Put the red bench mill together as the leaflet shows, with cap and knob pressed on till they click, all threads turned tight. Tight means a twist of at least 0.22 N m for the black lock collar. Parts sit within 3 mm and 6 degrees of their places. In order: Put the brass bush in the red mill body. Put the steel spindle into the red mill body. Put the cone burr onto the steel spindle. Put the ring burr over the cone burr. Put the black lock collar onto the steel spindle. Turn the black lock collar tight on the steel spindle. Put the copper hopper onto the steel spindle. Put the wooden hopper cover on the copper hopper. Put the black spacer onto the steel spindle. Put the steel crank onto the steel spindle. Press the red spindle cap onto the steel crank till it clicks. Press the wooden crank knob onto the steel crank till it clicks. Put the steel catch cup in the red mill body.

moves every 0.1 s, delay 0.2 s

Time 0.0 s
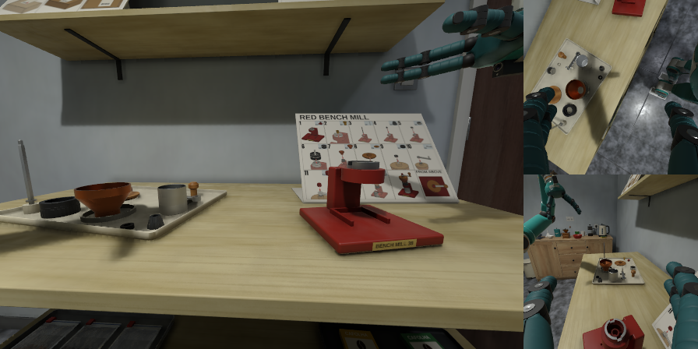C508 R558462315402507520519495598126t500425646i512574647m488574647e619510252 L428439283532590531533520408126t500575645i512426647m488426647e366444243

hold
R500497500 L500497499
R500489499501500500500e500490499 L500490498501500500500e500491498
R500480498e499480498 L500482498e499481495
R500473498501500500500e498473498 L500475498501500500500e499474491
R500470498e498471499 L500471498501500500500e501469489
R500473499e497473498 L500474498e500471488
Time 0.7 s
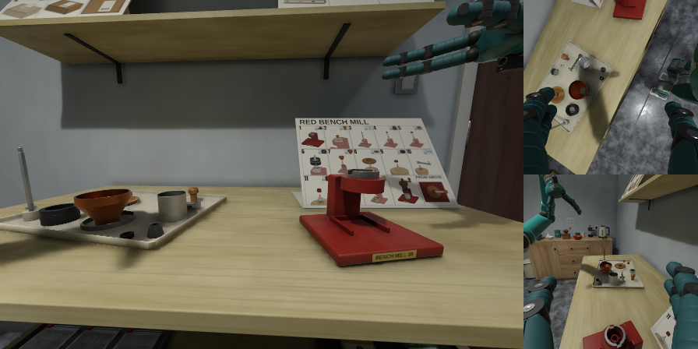C508 R559459319402507519519493598126t500425646i512574647m488574647e620508256 L429437287532589532533521408126t500575645i512426647m488426647e367442245

R500477499501500499500e496475497 L500478498e499473486
R499480499e495476495 L500480499e499474485
R500481500e495476494 L500481499e499473483
R500482500e494476494 L500481499e500471479
R500484501499500500500e492478494 L500484501e501468475
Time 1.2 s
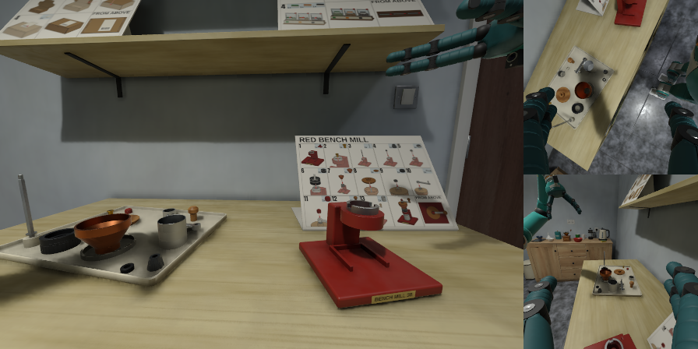C507 R559464314402507520519492598126t500425646i512574647m488574647e618512250 L429442282532589533533522408126t500575645i512426647m488426647e367444234

R500491502498500500500e490480493 L500489504499500500500e503465472
R500502504497500500500e491488492 L500498506498500500500e504471475
R500507504e495497496 L500503506
hold
hold
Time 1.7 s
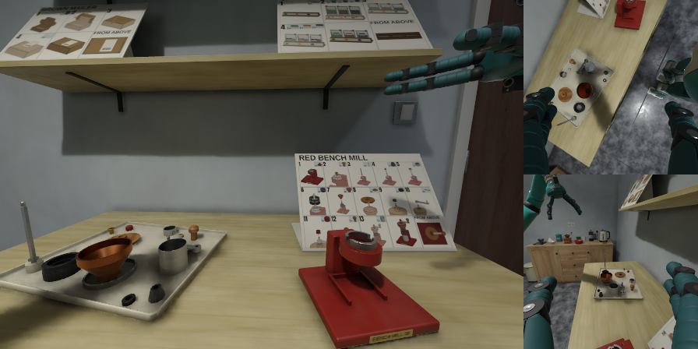C508 R557473315402507520519494598126t500425646i512574647m488574647e612516247 L427450283532590531533520408126t500575645i512426647m488426647e367442222

hold
hold
B500502496
B499507485
B499514471
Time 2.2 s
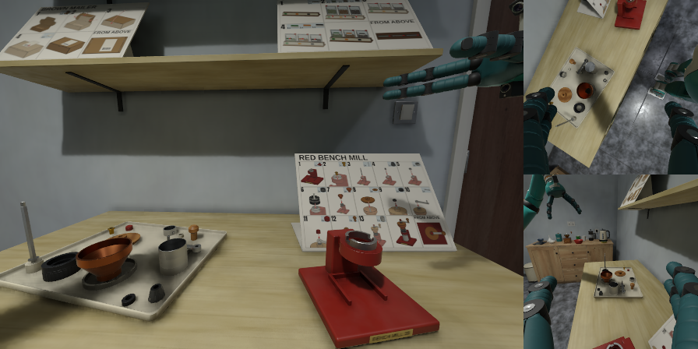C508 R557474315402507520519495598126t500425646i512574647m488574647e612517247 L428450284532590531533520408126t500575645i512426647m488426647e367442222

B499521458
B499527447
B499530440
B499532434
B499533433
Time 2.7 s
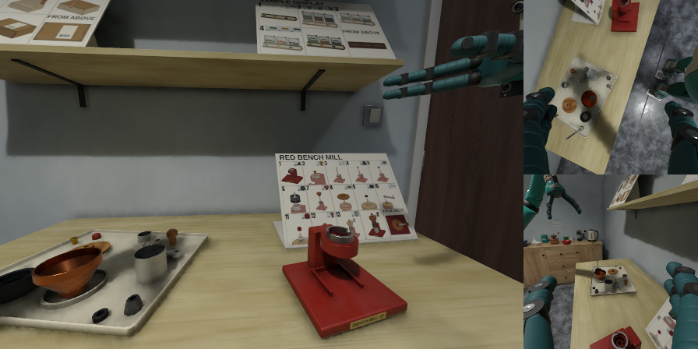C507 R559472315403507524524495597126t500425646i512574647m488574647e611515244 L428449289533590529529520406126t500575645i512426647m488426647e365440229

B499532434
B499530439
B499526446
B499520457
B499514470
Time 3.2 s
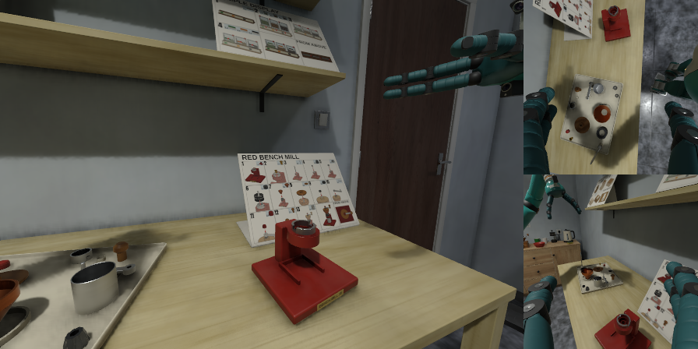C508 R557475316403507523522495597126t500425646i512574647m488574647e610518246 L427452288533590530530520407126t500575645i512426647m488426647e365443228

B499508484
hold
hold
hold
hold
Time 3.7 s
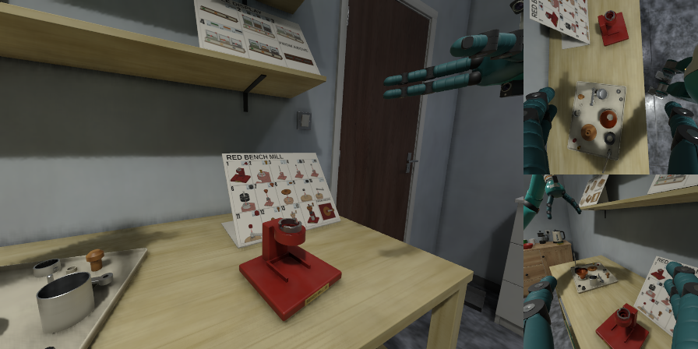C508 R558473316402507518518495598126t500425646i512574647m488574647e613516249 L428450283532590531534520408126t500575645i512426647m488426647e369441220

hold
hold
R500500500
hold
hold
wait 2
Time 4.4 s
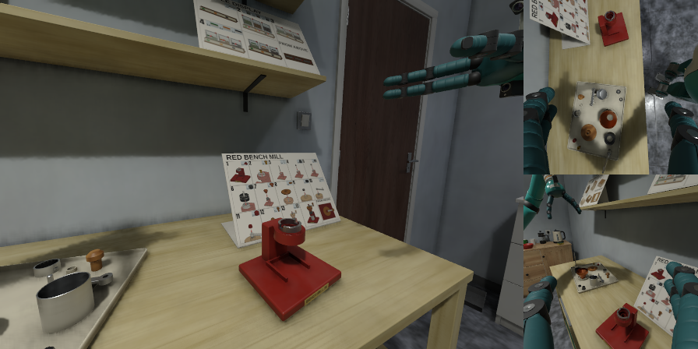C508 R557474316402507519518495598126t500425646i512574647m488574647e613516249 L428450283532590531534520408126t500575645i512426647m488426647e368441220

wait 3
L492503504499499501500t500496500i500504500m500504500
L484508507498497502500t500488500i500512500m500512500
L479516510498496502500t500488500i500512500m500512500
L477523511498496502500t500490500i500511500m500511500
L475528512498496503500t500493500i500511500m500511500
L476528511498496503500t500494500i500511500m500511500
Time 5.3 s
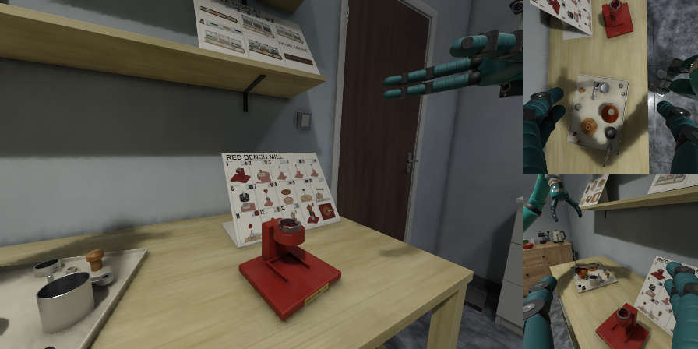C508 R557474316402507519518495598126t500425646i512574647m488574647e613516249 L419457287528591530538518409107t500563646i512439647m488439647e365449224

L476528511498496503500t500494500i500511500m500511500
L476527511497496503500t500494500i500511499m500511499e495524504
L475528510497495503500t500493500i500511495m500511495e496516496
L475528510497495503500t500492500i500512490m500512490e496512492
L475527510498495502500t500491499i500513485m500513485e497511493
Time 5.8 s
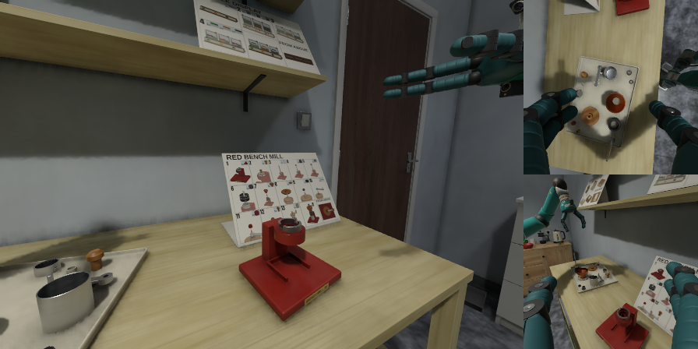C508 R557474316402507519518495598126t500425646i512574647m488574647e613516249 L407471293522594527544516411084t500554646i512454646m488454646e362463229

L475528510497495502500t500491495i500511488m500511488e497509492
L475528510497496503500t500491492i500510493m500510493e497509492
L476529510497496503500t500491489i500510498m500510498e498509496
L476529510497495502500t500488488i500505500m500505500e498510498
L476528510498495502500t500490491i500505500m500505500
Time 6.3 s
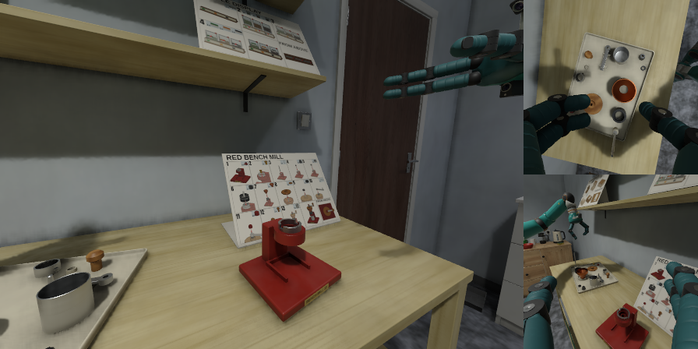C507 R559467317402507519519495598126t500425646i512574647m488574647e614510249 L393482300515596523551512415049t500539639i512473631m488473631e361464227

L476527510498495502500t500492495i500505500m500505500
L475529509497495503500t500494499
L476528509497495503500t500494500
L476528509497495502500t500495500i500500499m500500499
L475529509497495502500t500495498i500502499m500502499
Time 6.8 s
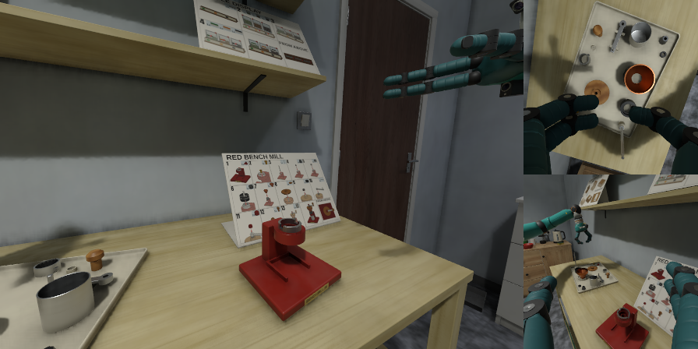C508 R557473316402507519518495598126t500425646i512574647m488574647e613516249 L378504304509598519559510420029t500526630i512480631m488480631e359474225

L476529509496495502500t500498500i500501500m500501500
L477528510497495502500t500498499i500503500m500503500
L476528510497495502500t500494497i500506498m500506498
L476529509497495501500t500498500i500501500m500501500
L476529509497495501500i500498501m500498501
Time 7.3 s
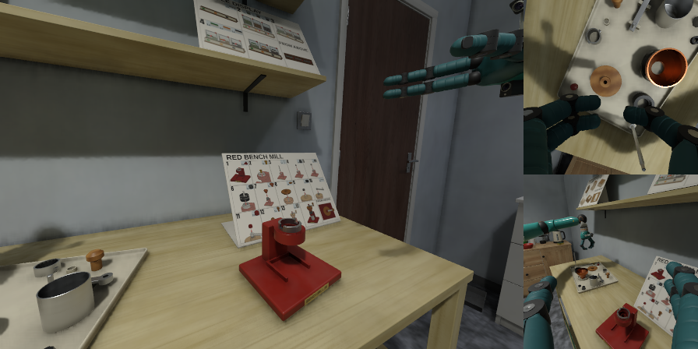C508 R557473316402507519518495598126t500425646i512574647m488574647e613516249 L364520309505599513566506425021t500521628i512483630m488483630e360476228

L476530509496495502500
L477530509496495502500
L477529509497495502500
L477529509497494502500
L477530509497494502500
